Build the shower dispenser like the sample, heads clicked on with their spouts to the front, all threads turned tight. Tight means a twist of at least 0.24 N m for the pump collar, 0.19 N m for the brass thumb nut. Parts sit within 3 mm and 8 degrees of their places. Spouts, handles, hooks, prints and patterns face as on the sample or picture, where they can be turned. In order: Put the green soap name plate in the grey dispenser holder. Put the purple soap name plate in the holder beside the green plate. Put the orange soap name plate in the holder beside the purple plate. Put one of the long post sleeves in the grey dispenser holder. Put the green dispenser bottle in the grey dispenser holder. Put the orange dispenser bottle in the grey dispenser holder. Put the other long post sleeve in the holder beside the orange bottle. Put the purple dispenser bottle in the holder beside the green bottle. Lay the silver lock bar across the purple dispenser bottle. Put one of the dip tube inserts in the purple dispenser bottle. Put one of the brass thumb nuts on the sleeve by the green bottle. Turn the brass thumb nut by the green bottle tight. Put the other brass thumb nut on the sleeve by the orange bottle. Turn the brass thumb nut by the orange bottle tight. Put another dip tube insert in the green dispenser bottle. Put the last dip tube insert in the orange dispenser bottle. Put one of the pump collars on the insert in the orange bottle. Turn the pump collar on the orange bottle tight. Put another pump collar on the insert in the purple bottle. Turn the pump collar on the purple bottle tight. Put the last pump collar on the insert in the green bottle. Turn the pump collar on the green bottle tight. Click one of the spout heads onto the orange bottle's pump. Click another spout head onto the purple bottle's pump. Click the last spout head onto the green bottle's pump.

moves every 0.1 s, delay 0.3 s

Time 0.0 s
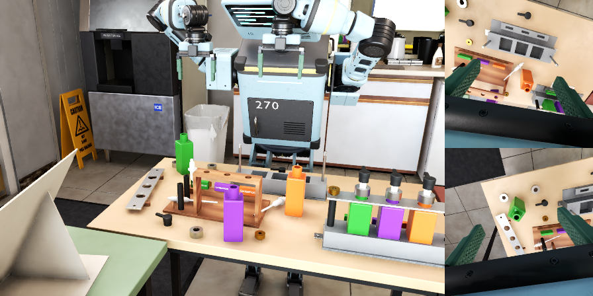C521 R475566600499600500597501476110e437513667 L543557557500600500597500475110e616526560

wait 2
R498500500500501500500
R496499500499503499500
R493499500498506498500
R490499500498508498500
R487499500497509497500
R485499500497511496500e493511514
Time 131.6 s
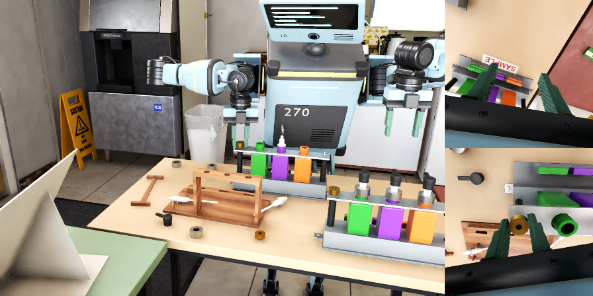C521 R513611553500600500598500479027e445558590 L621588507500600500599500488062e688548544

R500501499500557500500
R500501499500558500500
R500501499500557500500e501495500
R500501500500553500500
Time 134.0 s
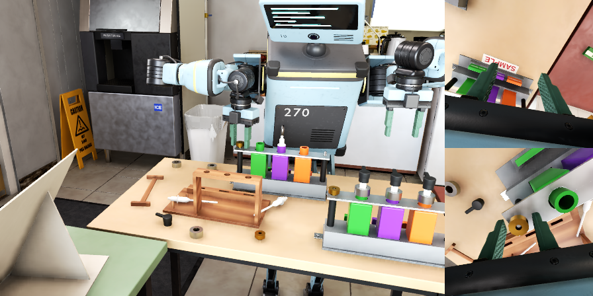C521 R513612553500600499593500462040e445558590 L621588507500600500599500488062e688548544

R500500500500443500500
R500500500500444500500
R500500500500444500500e501501499
R500500500500443500500
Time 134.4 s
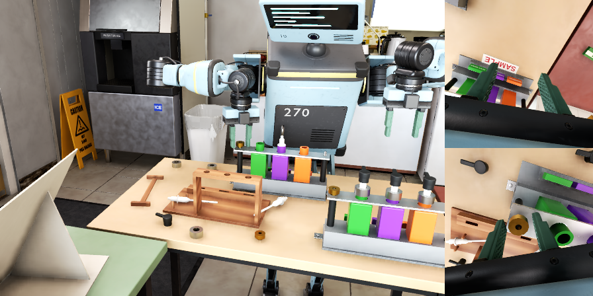C521 R513612553499600499590501544040e445559590 L621588507500600500599500488062e688548544

R500500500500443500500
R500501500500444500500
R500500500500444500500e500501499
R500500500500444500500
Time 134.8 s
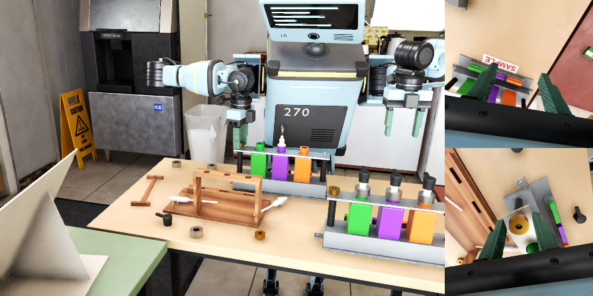C521 R513612553500600499527501596040e445560589 L621588507500600500599500488062e688548544

R500500500500444500500
R500500500500443500500e500501499
R500500500500444500500
R500500500500444500500
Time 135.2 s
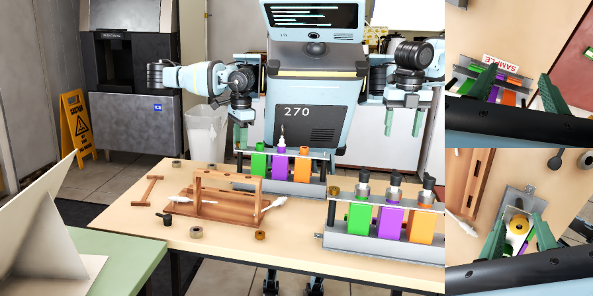C521 R513612553500600500447500585040e445561589 L621588507500600500599500488062e688547544

R500500500500443500500e500500499
R500500500500443500500
R500500500500444500500
R500500500500444500500
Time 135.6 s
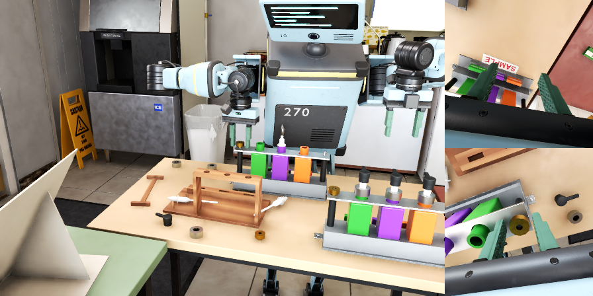C521 R513612553500600500401500516040e445562589 L621588507500600500599500488062e688548544

R500500500500443500500e500499500
R500500500500447500500
R500500500500467500500
R500500500500488500500
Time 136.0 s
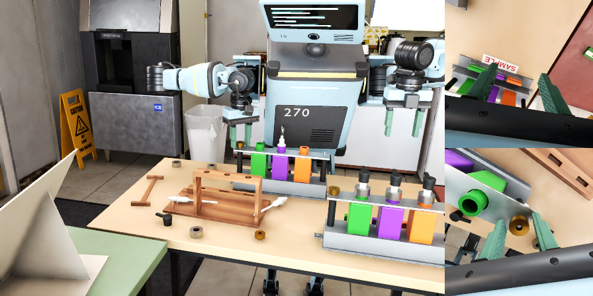C521 R513612553499600500422499438040e445563589 L621588507500600500599500488062e688548544

hold
hold
R500500500500501500483
hold
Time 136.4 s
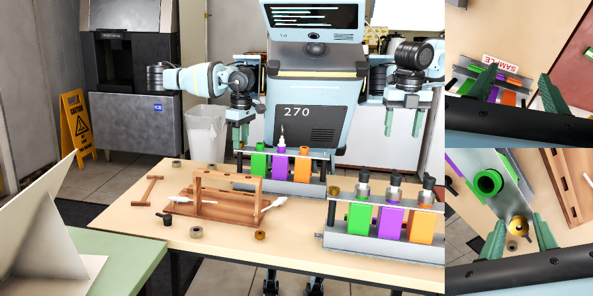C521 R513612553499600500444499417040e445563589 L621588507500600500599500488062e688548544

hold
hold
hold
R500500500500500500497
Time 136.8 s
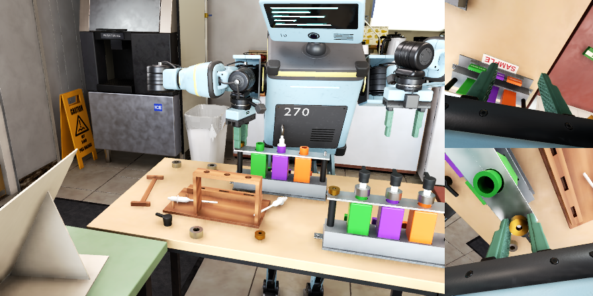C521 R513612553499600500443499418026e445563589 L621588507500600500599500488062e688548544

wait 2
R500500500500523500500
R500501500500547500500
R500501500500556500500e499497501
R500501500500556500500
R500501500500556500500
R500501501500557500500e499498501
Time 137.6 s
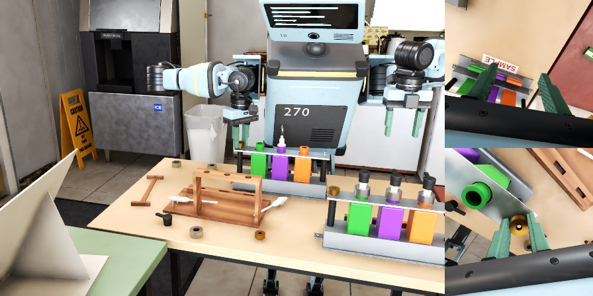C521 R513612553499600500409499459026e445562589 L621588507500600500599500488062e688548544

R500501501500557500500
R500501501500557500500
R501501500500556500500e499497500
R501501500500556500500
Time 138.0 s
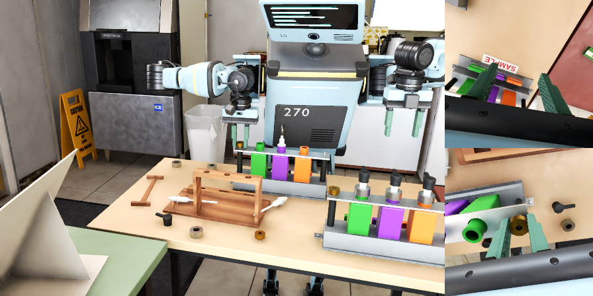C521 R513612553499600500409500541026e445562589 L621588507500600500599500488062e688548544

R501501500500556500500
R501501500500557500500e500497500 Le500501500
R501501500500557500500
R501501500500556500500
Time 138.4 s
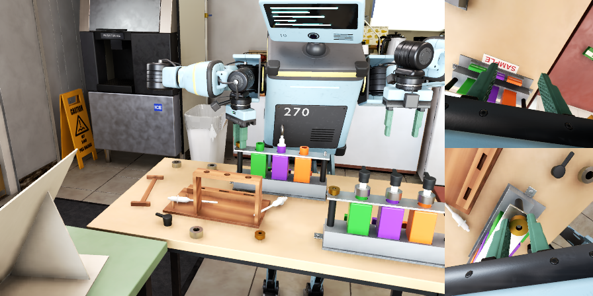C521 R512612553500600500469500595026e445561589 L621588507500600500599500488062e688548544

R501501500500557500500e501497500
R501501499500557500500
R501501499500556500500
R501501499500557500500
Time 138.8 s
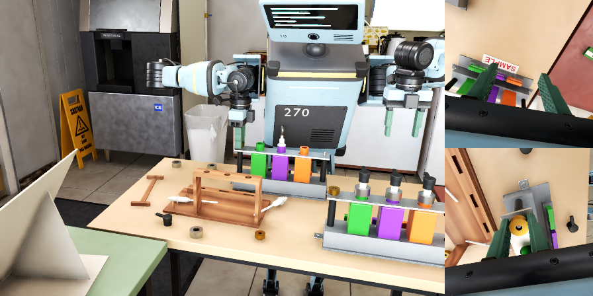C521 R512612553500600500550500586026e445560590 L621588507500600500599500488062e688548544

R501501499500557500500e502495499
R501501499500556500500
R500501499500556500500
R500501499500557500500
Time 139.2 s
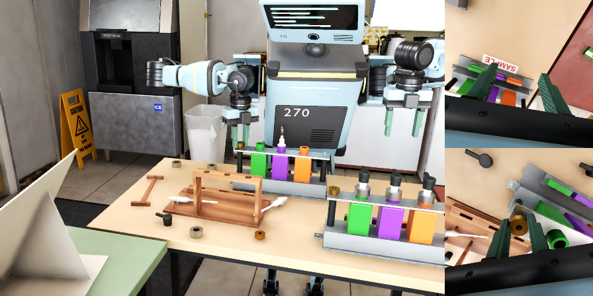C521 R513612553500600499598500520026e445559590 L621588507500600500599500488062e688548544

R500501499500557500500e501495500
R500501499500557500500
R500501499500556500500
R500501499500556500500
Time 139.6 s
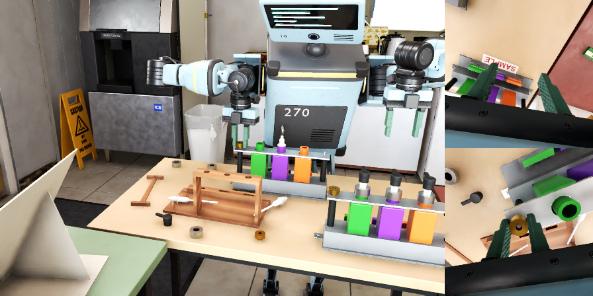C521 R513612553500600499580500440026e445558590 L621588507500600500599500488062e688548544

R499501499500557500500e500497501
R499501499500553500500
R499501499500533500500
R499501500500512500500
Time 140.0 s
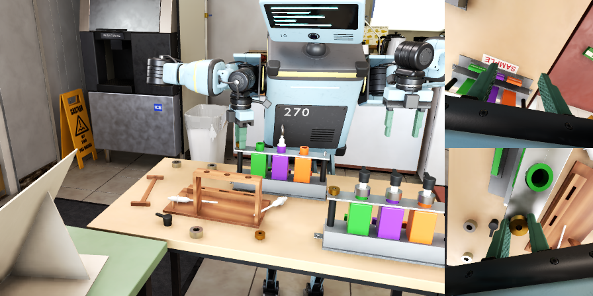C521 R513612553499600500509500400026e445557590 L621588507500600500599500488062e688548544

R499501500500502500500
hold
R499501500500499500514
hold
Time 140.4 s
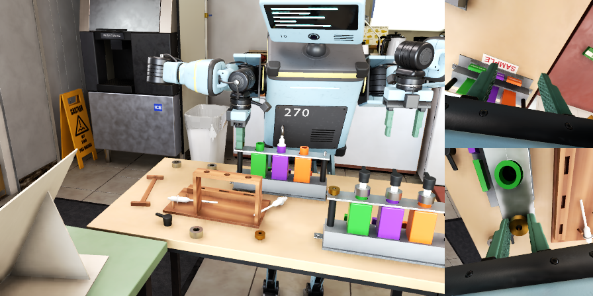C521 R513612553499600500479500402026e446556590 L621588507500600500599500488062e688548544

hold
R500500500500500500500
R501499500500496500500
R501499500500477500500
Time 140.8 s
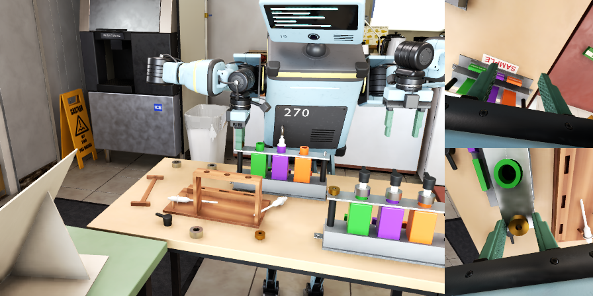C521 R513612553499600500480500402040e445557590 L621588507500600500599500488062e688548544

R500500500500455500500e501501499
R500501500500445500500
R500500500500444500500
R500500500500443500500e500501500
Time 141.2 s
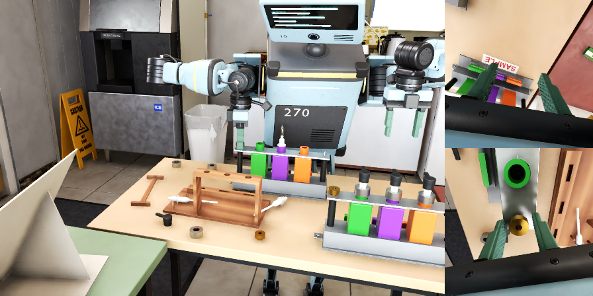C521 R513612553499600500513500401040e445557590 L621588507500600500599500488062e688548544

R500500500500443500500
R500500500500443500500
R500500500500443500500e500501500
R499500500500443500500
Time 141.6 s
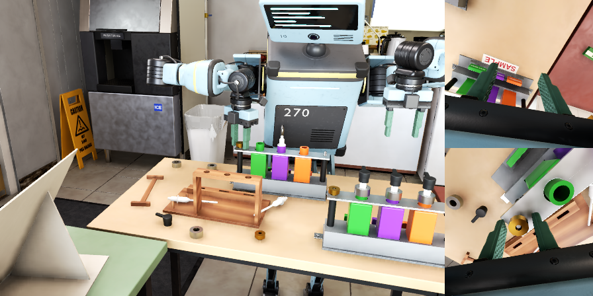C521 R513612553499600499583500444040e445558590 L621588507500600500599500488062e688548544

R500500500500443500500
R500500500500444500500
R500500499500444500500e501500499
R500500500500444500500
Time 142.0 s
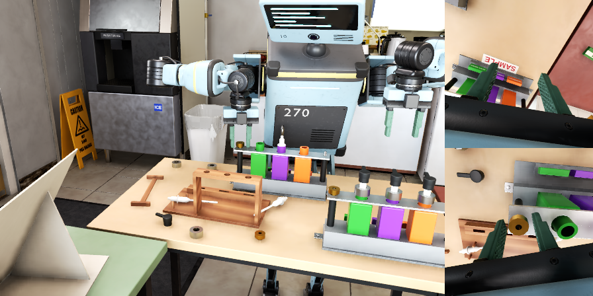C521 R513612553500600499597500525040e445559590 L621588507500600500599500488062e688548544

R500500500500443500500
R500500500500443501500
R500500500500443500500e500501500
R500500500500443500500
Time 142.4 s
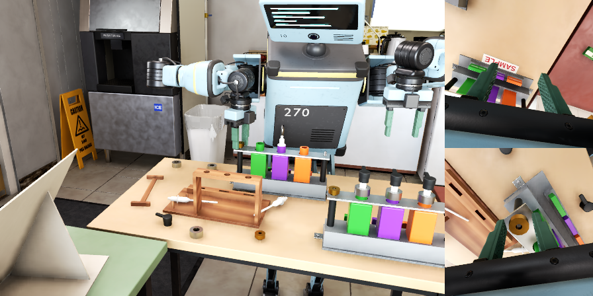C521 R513612553500600500546500589040e445560590 L621588507500600500599500488062e688548544

R500500500500443500500
R500500500500443500500e500502498
R500500500500443500500
R500500500500443500500e499500500
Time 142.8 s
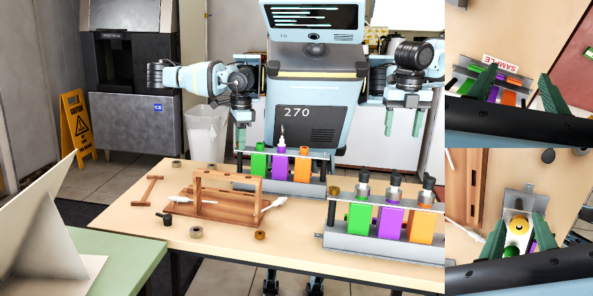C521 R513612553500600500464500593040e445561589 L621588507500600500599500488062e688548544

R500500500500443500500
R500500500500444500500
R500500500500444500500e499500500
R500500500500443500500
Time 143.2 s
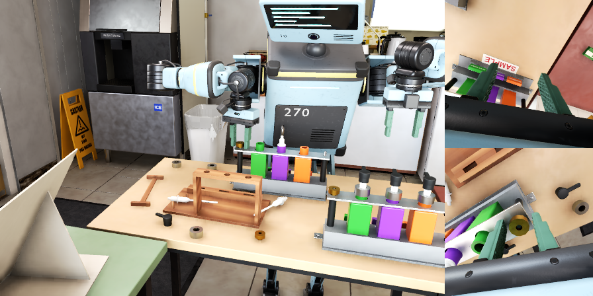C521 R513612553499600500406500534040e445562589 L621588507500600500599500488062e688548544

R500500500500447500500
R500500500500467500500
R500500500500487500500
R500500500
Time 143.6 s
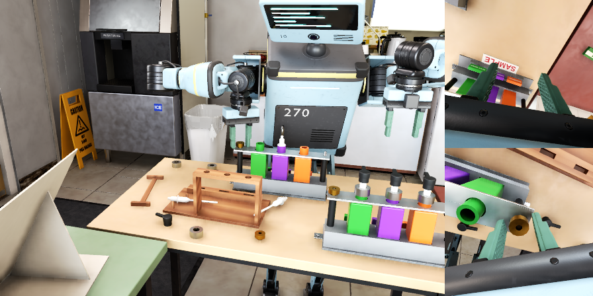C521 R513612553499600500411499455040e445563589 L621588507500600500599500488062e688548544

hold
R500500500500501500483
hold
R500500500
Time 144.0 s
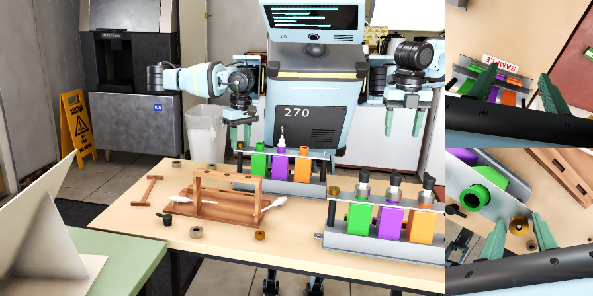C521 R513612553499600500417499445040e445563589 L621588507500600500599500488062e688548544

hold
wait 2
R500500500500523500500
R500500500500547500500e499496501
R500500500500556500500
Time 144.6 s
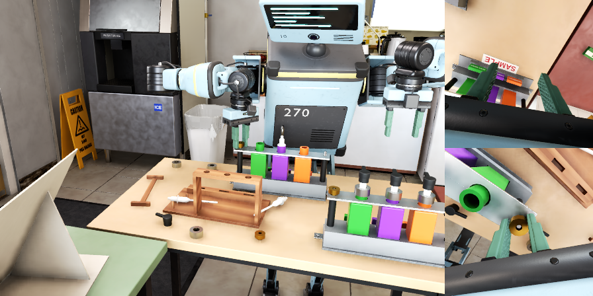C521 R513612553499600500416499445026e445563589 L621588507500600500599500488062e688548544

R500500500500557500500
R500500500500557500500e499497500
R500500500500557500500
R500500500500557500500
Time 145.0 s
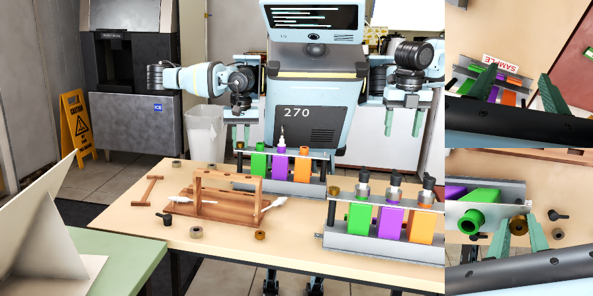C521 R513612553499600500402499518026e445562589 L621588507500600500599500488062e688548544

R501500500500557500500e500498499
R501500500500557500500
R501500500500557500500
R501500500500556500500e500496500 Le500501500
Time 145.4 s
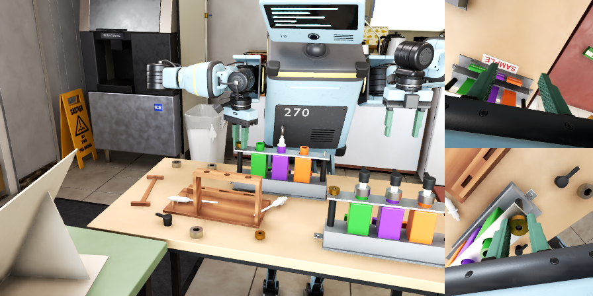C521 R513612553500600500448500586026e445561589 L621588507500600500599500488062e688548544

R501500500500556500500
R501500500500557500500
R501500500500557500500e502497499
R501500499500557500500
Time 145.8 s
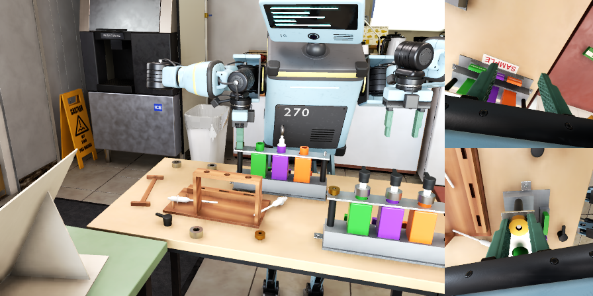C521 R513612553500600500530500596026e445560590 L621588507500600500599500488062e688548544

R501500499500557500500
R501500499500557500500e501495500
R500500499500556500500
R500500499500557500500
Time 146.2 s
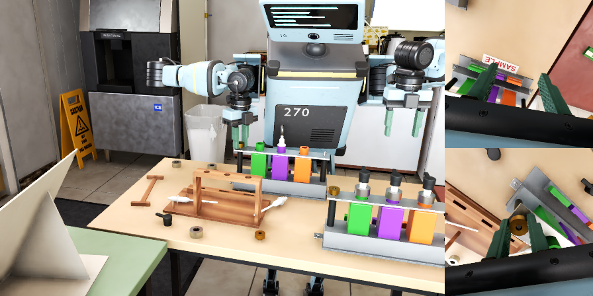C521 R513612553500600500591500541026e445560590 L621588507500600500599500488062e688548544

R500500499500557500500
R500500499500557500500e502496499
R500500499500557500500
R500500499500557500500
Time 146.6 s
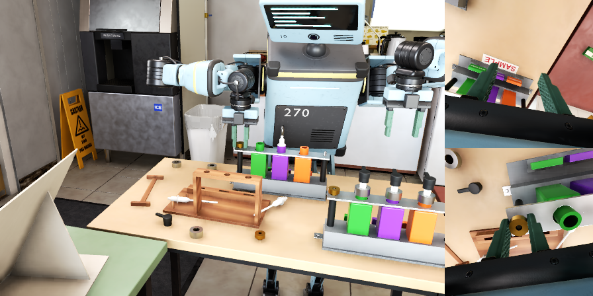C521 R513612553500600499591500459026e445559590 L621588507500600500599500488062e688548544

R500500499500557500500
R500500499500556500500e501495500
R500500499500552500500
R500500500500534500500
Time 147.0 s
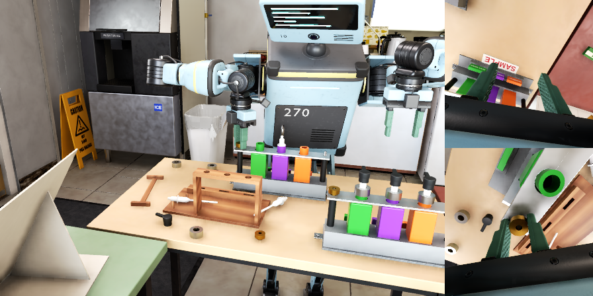C521 R513612553500600499529500404026e445558590 L621588507500600500599500488062e688548544

hold
hold
R500500500500500500500
hold
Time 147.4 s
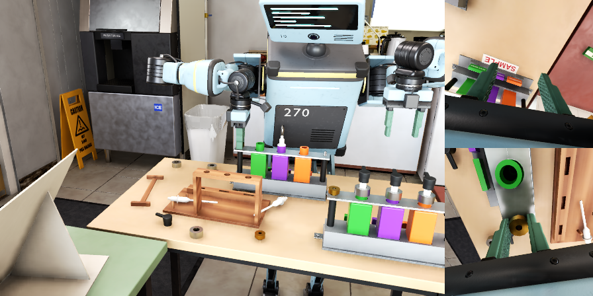C521 R513612553500600500479499402026e445557590 L621588507500600500599500488062e688548544

R500500500500500500514
hold
hold
hold
hold
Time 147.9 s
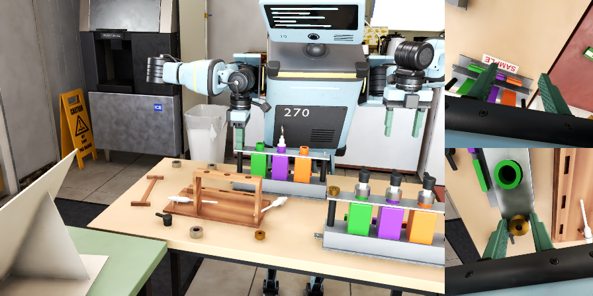C521 R513612553500600499479499402040e445557590 L621588507500600500599500488062e688548544

hold
R500500500500476500500
R500500500500453500500
R500500500500444500500e500500500
R500500500500443500500
R500500500500443500500
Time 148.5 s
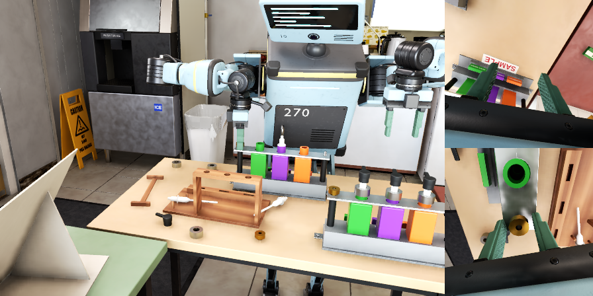C521 R513612553500600499513500401040e445558590 L621588507500600500599500488062e688548544

R500501500500443500500
R500500500500444500500e500501500
R500500500500444500500
R500500500500443500500
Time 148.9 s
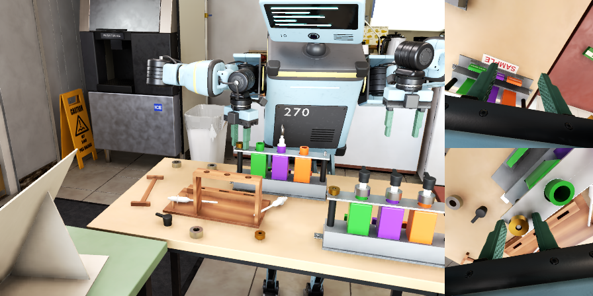C521 R513612553500600499583500444040e445559590 L621588507500600500599500488062e688548544

R500500500500443500500e501502499
R500500500500443500500
R500500500500443501500
R500500500500444501500e500500499
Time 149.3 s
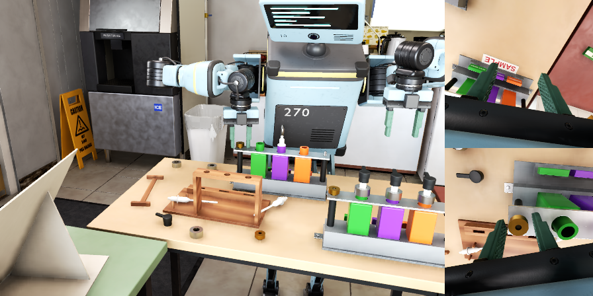C521 R513613553500600499597500525040e445559590 L621588507500600500599500488062e688548544

R500500500500444500500
R500500500500443500500
R500500500500443500500e499502501
R500500500500443500500
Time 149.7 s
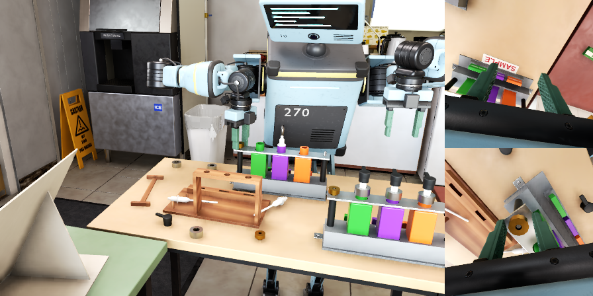C521 R513612553499600499546501589040e445560589 L621588507500600500599500488062e688548544

R500500500500443500500
R500500500500443500500e500502499
R500500500500443500500
R500500500500444500500e499500500
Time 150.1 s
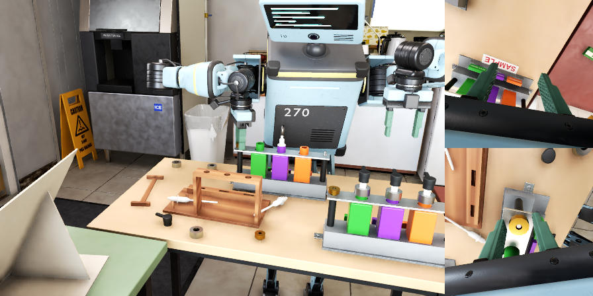C521 R513612553500600499464500593040e445561589 L621588507500600500599500488062e688548544

R500500500500444500500
R500500500500443500500
R500500500500443500500e499500500
R500500500500443500500
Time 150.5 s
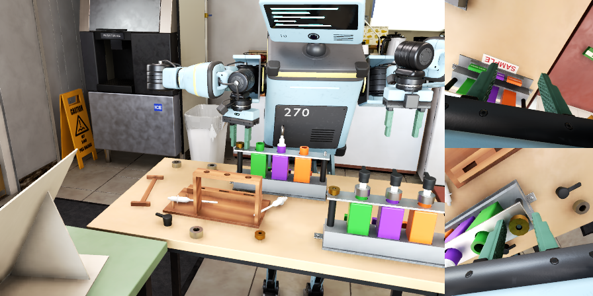C521 R513612553500600500406500535040e445562589 L621588507500600500599500488062e688548544

R500500500500447500500
R500500500500467500500
R500500500500488500500
hold
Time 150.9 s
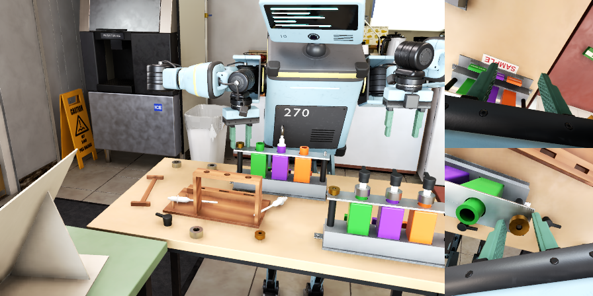C521 R513612553499600500411499455040e445563589 L621588507500600500599500488062e688548544

hold
R500500500500500500483
hold
hold
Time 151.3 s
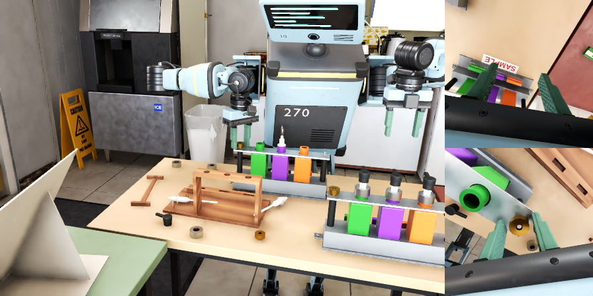C521 R513612553499600500416499445040e445563589 L621588507500600500599500488062e688548544

hold
R500500500
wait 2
R500500500500522500500
R500500500500544500500e499497501
R500500500500552500500
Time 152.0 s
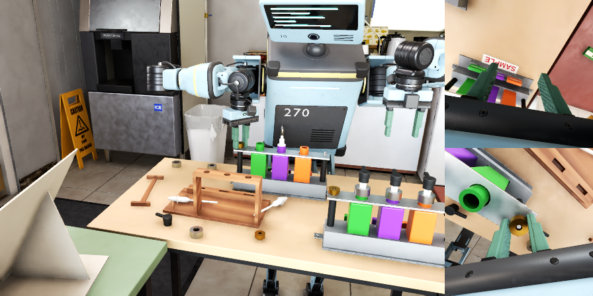C521 R513612553499600500416499445026e445563589 L621588507500600500599500488062e688548544

R500500500500552500500
R500500500500553500500e500497500
R500500500500553500500
R500500500500552500500
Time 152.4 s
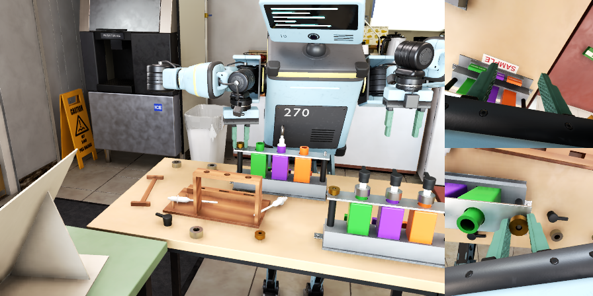C521 R513612553499600500401499512026e445562589 L621588507500600500599500488062e688548544

R501500500500552500500e500498499
R501500500500553500500
R501500500500549500500
R501500500500530500500
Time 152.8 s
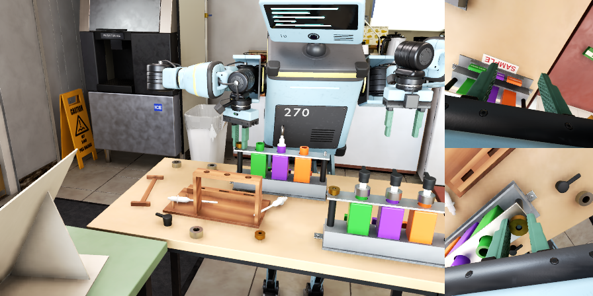C521 R513612553500600500438500579026e445561589 L621588507500600500599500488062e688548544

R501500500500511500500
hold
hold
R501500500500521500500e500496500
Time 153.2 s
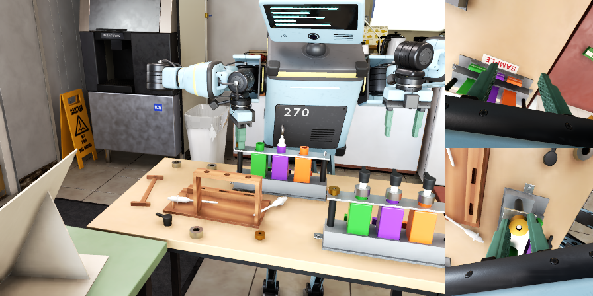C521 R513613553500600500481500598026e445561589 L621588507500600500599500488062e688548544

R501501500500543500500
R501501500500552500500
R501501500500552500500e501497500 Le500501500
R501501499500552500500
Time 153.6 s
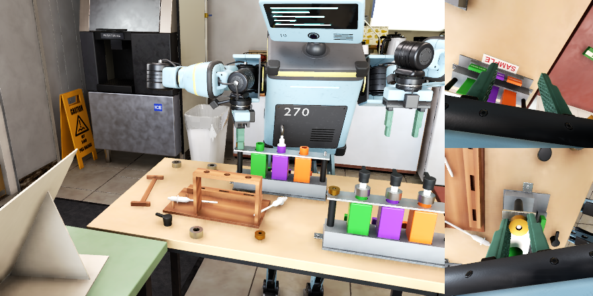C521 R513613553500600500512500599026e445560590 L621588507500600500599500488062e688547544

R501501499500552500500
R501501499500552500500
R501501499500552500500e501495500
R500501499500553500500
